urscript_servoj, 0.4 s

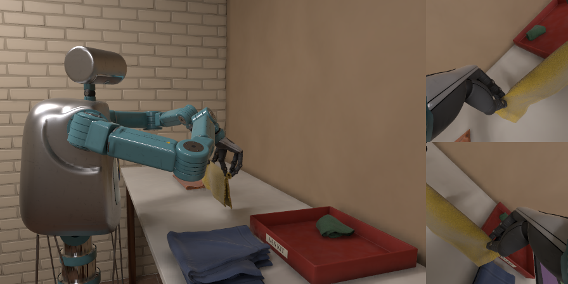R joints 79 29 -64 107 44 -96 64, 539 -110 228, 0 -1 -100, 100 0 0, 3, tips 16 29 124, 21 48 125, 4 47 126. L joints 90 34 -78 107 52 -87 71, 539 114 227, 0 0 -100, -100 0 0, 3, tips 15 -29 124, 21 -47 125, 7 -46 125. Torso joints 325. Base. Camera 95 -1304 520, 30 94 -14, 95 -30 1
servoj([1.3735, 0.5108, -1.1246, 1.8643, 0.7638, -1.6754, 1.1156]) # right
rq_move(246) # right
set_thumb([0.016, 0.029, 0.124]) # right
set_index([0.021, 0.048, 0.125]) # right
set_middle([0.004, 0.047, 0.126]) # right
servoj([1.5676, 0.5855, -1.3695, 1.8694, 0.9082, -1.5200, 1.2357]) # left
rq_move(246) # left
set_thumb([0.015, -0.029, 0.124]) # left
set_index([0.021, -0.047, 0.125]) # left
set_middle([0.007, -0.046, 0.125]) # left
set_torso([0.325])
set_base([0.000, 0.000, 0.0000])

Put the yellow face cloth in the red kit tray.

rq_move(255) # right
set_thumb([0.018, 0.060, 0.112]) # right
set_index([0.019, 0.028, 0.114]) # right
set_middle([0.005, 0.037, 0.120]) # right
rq_move(255) # left
set_thumb([0.018, -0.059, 0.112]) # left
set_index([0.019, -0.028, 0.114]) # left
set_middle([0.005, -0.038, 0.120]) # left
set_base([0.006, -0.122, 0.0141])
